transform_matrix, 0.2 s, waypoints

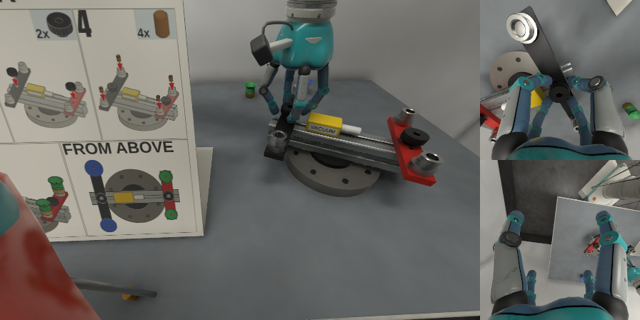R 492 -309 360, 0 0 -100, 0 100 0, 126, tips 0 -73 123, 72 0 123, 0 72 123, -72 0 123. L 430 131 98, 1 -1 -100, -53 85 -1, 36, tips 0 24 123, 25 0 123, 0 -25 123, -24 0 123. Base. Head 34 46. Camera 143 45 258, 58 39 -72, 56 -83 0
right matrix: -1.000 0.000 -0.002 0.492 0.000 1.000 0.000 -0.309 0.002 0.000 -1.000 0.360; gripper: 0.126; thumb: 0.000 -0.073 0.123; index: 0.072 0.000 0.123; middle: 0.000 0.072 0.123; ring: -0.072 0.000 0.123
left matrix: -0.845 -0.534 0.010 0.430 -0.534 0.845 -0.011 0.131 -0.002 -0.015 -1.000 0.098; gripper: 0.036; thumb: 0.000 0.024 0.123; index: 0.025 0.000 0.123; middle: 0.000 -0.025 0.123; ring: -0.024 0.000 0.123
base: 0.000 0.000 0.000
head: 0.594 0.796

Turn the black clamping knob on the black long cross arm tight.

right matrix: -1.000 0.000 -0.001 0.492 0.000 1.000 0.000 -0.309 0.001 0.000 -1.000 0.360
left matrix: -0.568 -0.823 0.003 0.430 -0.823 0.568 -0.003 0.131 0.001 -0.005 -1.000 0.101; gripper: 0.038; thumb: 0.000 0.026 0.123; index: 0.026 0.000 0.123; ring: -0.026 0.000 0.123
head: 0.593 0.796
